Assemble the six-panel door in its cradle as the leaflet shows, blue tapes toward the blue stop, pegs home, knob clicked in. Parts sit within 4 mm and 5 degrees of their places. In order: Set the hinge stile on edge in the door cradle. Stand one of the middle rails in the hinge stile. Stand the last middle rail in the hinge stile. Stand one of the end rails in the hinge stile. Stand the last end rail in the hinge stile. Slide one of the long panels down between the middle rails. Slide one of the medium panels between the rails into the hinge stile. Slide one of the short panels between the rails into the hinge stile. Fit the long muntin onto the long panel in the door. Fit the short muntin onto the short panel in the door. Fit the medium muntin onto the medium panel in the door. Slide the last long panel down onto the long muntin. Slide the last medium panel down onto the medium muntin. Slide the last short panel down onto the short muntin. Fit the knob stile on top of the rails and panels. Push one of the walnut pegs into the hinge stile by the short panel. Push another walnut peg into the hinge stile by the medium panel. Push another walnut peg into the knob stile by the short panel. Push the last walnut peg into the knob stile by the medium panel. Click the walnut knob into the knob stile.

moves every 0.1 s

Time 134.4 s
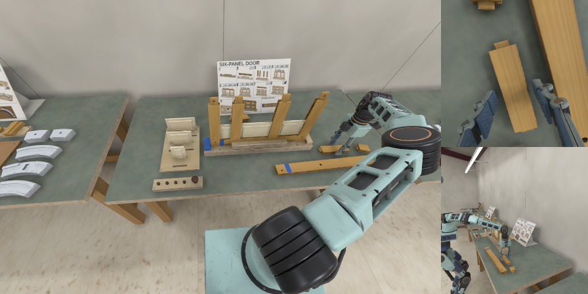C552 R645668386501600501507501400058e605575311

hold
R500500500500500500470
hold
hold
hold
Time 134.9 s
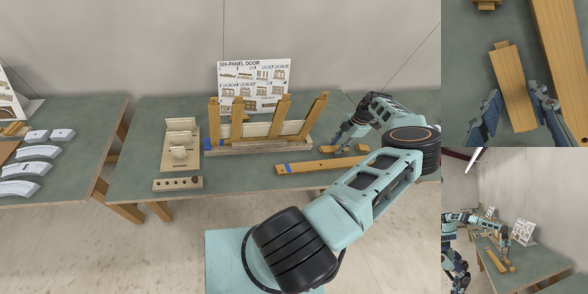C552 R645668386501600501507501400039e605575311

hold
hold
hold
hold
R500491500
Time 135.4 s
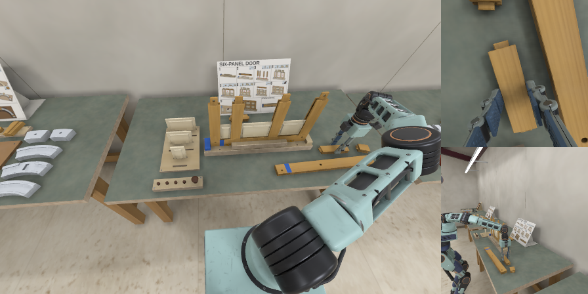C552 R645668386501600501507501400039e605575311

R500481499
R499473496500498499500
R496472491499496497500
R488471484497493494500
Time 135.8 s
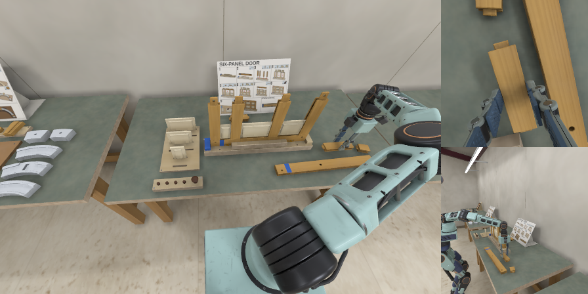C552 R644658384503600500510500400039e605567307

R477471478495490490500
R466474477495489488500
R459477479496489487500e486451483
R455481483497488486500
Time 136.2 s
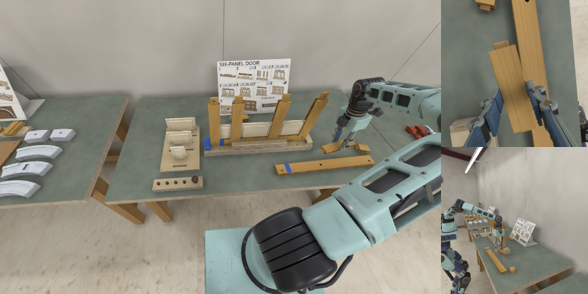C552 R631647375522598497524491403039e602545297

R453483487498489486500
R451484490498489487500
R449483492499489487500e469466504
R450482494500489487500e469471506
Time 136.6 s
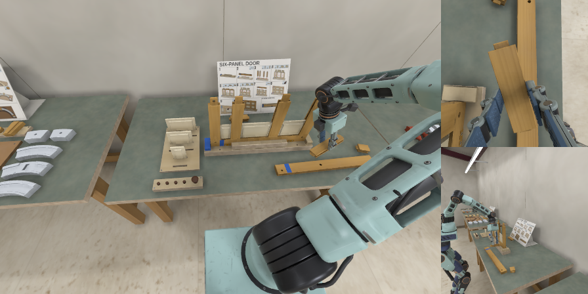C552 R610640370543590501538483409039e589527297

R450482495501489486500e467474508
R451481497502489487500e467477509
R452480499502488488500e468481510
R455477500502488488500e469483508
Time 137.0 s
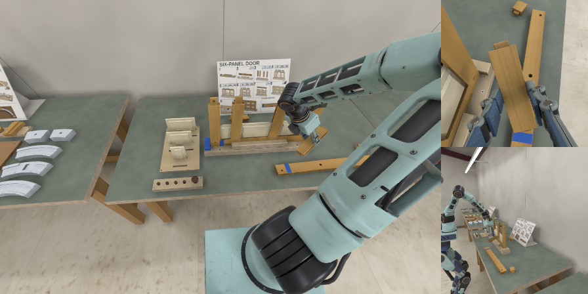C552 R588631368559580513549477416039e575517300

R461478501502490490500
R471482502501493493500
R482488502500495496500
R493495502500498498500
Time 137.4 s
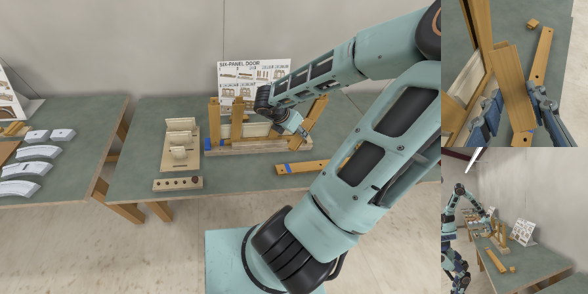C552 R575623368566572522556473422039e565512302

R498499501
R500500500500500500500
hold
hold
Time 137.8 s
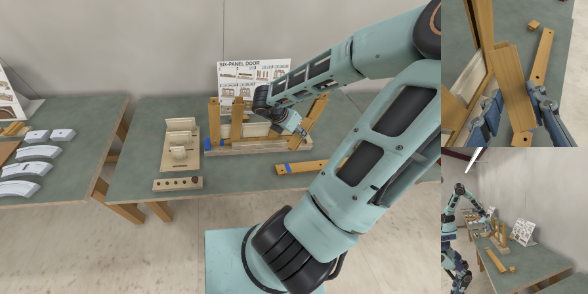C552 R574623369566571523556473422039e564512302

B500498500
B499494500
B497490500
B496486500
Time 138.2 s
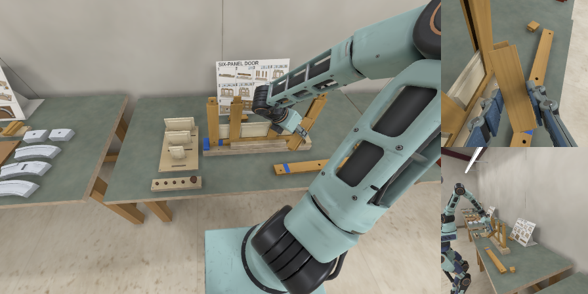C552 R574623368566571523556472422039e565512302

R500500500 B495482500
B494479500
B494476500
B493473500
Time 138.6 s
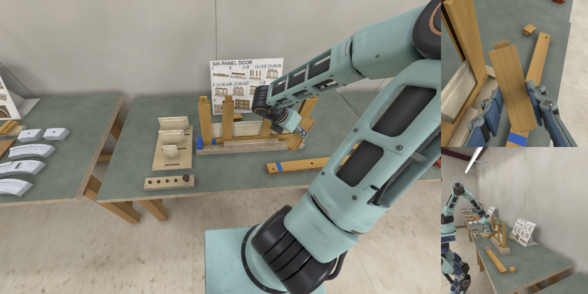C552 R574623369566571523556473422039e565512302

B492469500
B492467500
B491466500
B491465500
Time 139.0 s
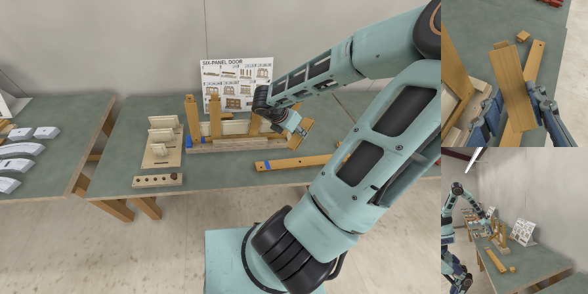C552 R574623369566571523556473422039e565512302

B490463500
B490462500
B490462500
B490462500
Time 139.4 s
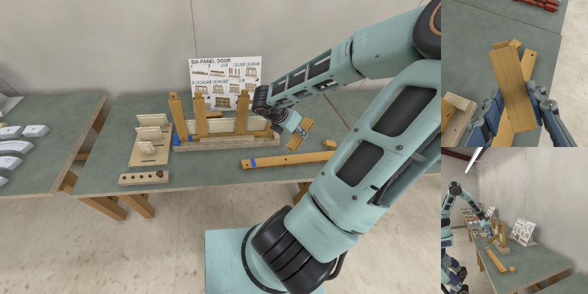C552 R574623369566571523556473422039e564512302

B490462500
B490463500
B491465500
B492467500
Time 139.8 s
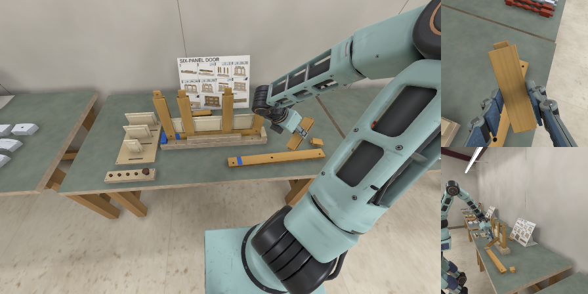C552 R574623369566571523556473422039e564512302

B492470500
B493472500
B493475500
B494478500
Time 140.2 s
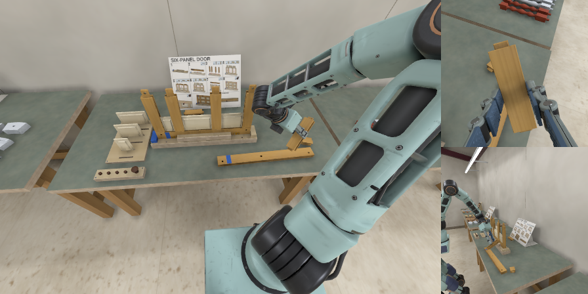C552 R574623369566571523556473422039e564512302

B495482500
B496485501
B498490500
B499494500
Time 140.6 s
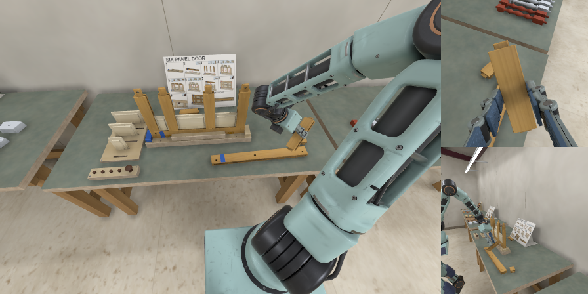C552 R574623369566572523556473422039e564512302

hold
hold
hold
R493494504500498498500
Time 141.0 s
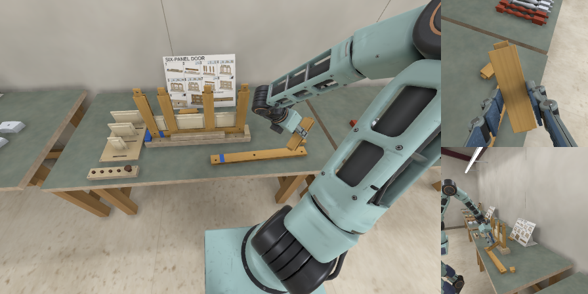C552 R574623369566571523556473422039e565512302

R486486508500495495500
R475477514500492492500
R467471518500489489500
R464469518500487487500e478497510
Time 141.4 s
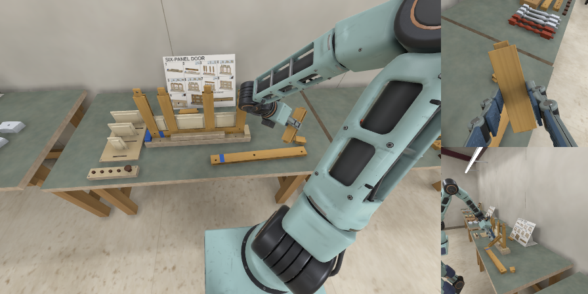C552 R564614374571564530561466429039e557510305

R463469517500486486500e479498510
R464472515500487487500e480499509
R463474515500486487500e479499509
R464476513501486487500e480500509
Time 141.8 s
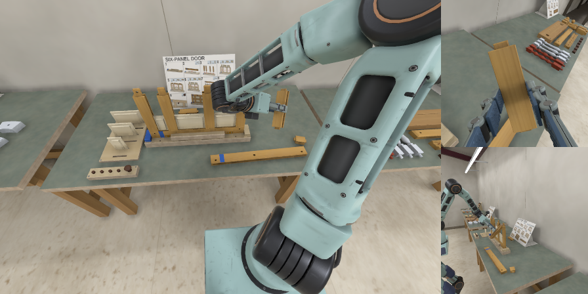C552 R548602381574549546567453443039e548509308

R465478512501486487500e482500508
R465479511501486487500e482501507
R465480510501486487500e483501507
R466481510501486487500e484501506
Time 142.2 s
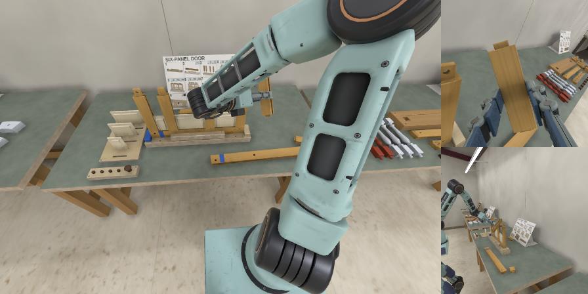C552 R533592386571535562567440456039e540509312

R465482510501486487500e484502506
R465484509501486488500e485502505
R465485508501486488500e486501504
R466486508501486487500e487502504
